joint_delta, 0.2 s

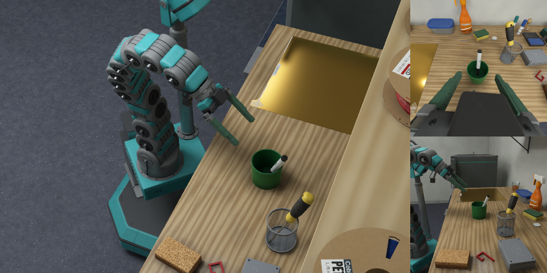R joints -37 -2 10 12 -12 30 -12, 477 152 1059, 57 48 -66, 62 -78 -4, 80. Torso joints 209. Camera 1454 -283 2317, -61 20 -77, 36 93 -4

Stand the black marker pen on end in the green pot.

done
